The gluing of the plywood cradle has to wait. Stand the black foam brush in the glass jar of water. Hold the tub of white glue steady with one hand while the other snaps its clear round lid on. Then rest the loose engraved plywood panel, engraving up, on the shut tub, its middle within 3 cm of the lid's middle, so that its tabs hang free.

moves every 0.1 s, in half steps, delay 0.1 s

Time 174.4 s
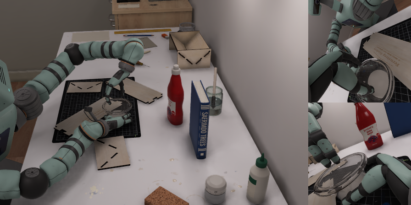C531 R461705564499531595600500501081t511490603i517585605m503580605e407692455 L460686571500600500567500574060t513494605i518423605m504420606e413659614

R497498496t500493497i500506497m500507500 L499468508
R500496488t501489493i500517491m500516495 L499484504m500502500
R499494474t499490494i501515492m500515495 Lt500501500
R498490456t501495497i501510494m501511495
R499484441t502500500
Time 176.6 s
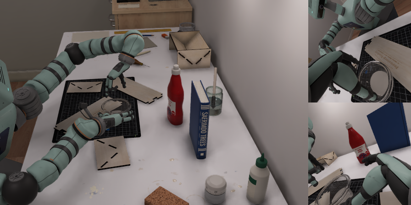C531 R462688542499531595600500501081t513481598i518598599m504599600e407676433 L460680573500600500567500574056t513507604i514414605m505461575e414658613

Lm500502494
Lm500500496
hold
Rt500501501i499499501m500494502 Lm500500498
Rt500503502i498496503m500472500
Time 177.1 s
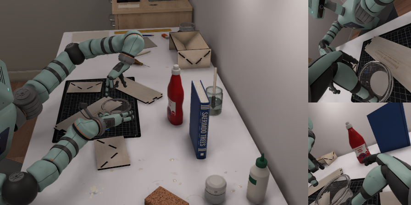C531 R462688542499531595600500501081t513481598i518598599m504599600e407676433 L460680573500600500567500574060t513510603i513411604m505463563e414658613

Rt500506504i496493504m500450486
Rt501508504i496492504m501447469
Rt500507503m502465464
hold
Ri500498501
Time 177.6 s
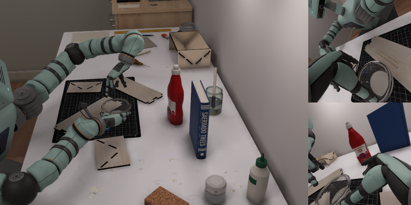C531 R462688542499531595600500501063t513489603i513590603m505539570e407676433 L460680573500600500567500574060t513511603i513411604m505464563e414658613

Rm500499496
Rt500507501i500497501 Lt500498501i500502501
R494498499495496495500t500510498i500492501 L496498503500498500500t500492501i500508501
R490498500488494490500t500514493i500489497 L497498505500494502500t500490498i500511496
R484496499481490487500t500514487i500488491 L498496509499488504500t500488494i500512492
